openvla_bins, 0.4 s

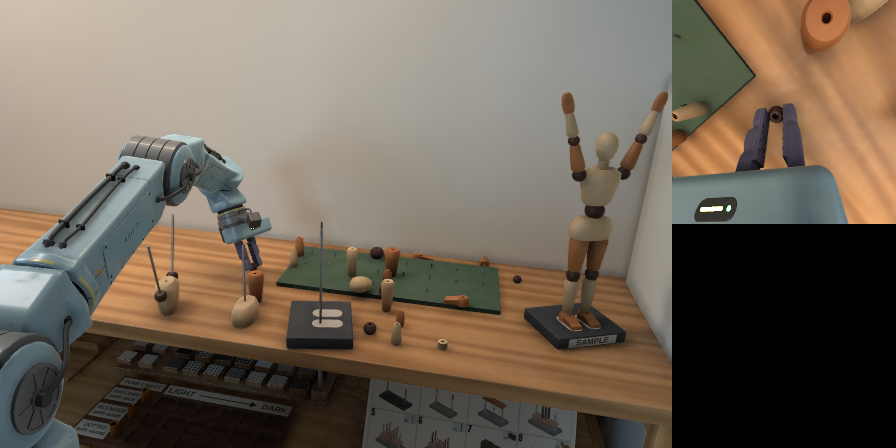R -185 85 1192, 32 95 5, -64 25 -72, 17. Camera 541, 2 -94 -34

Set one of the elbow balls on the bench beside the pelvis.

101 128 99 127 225 163 40
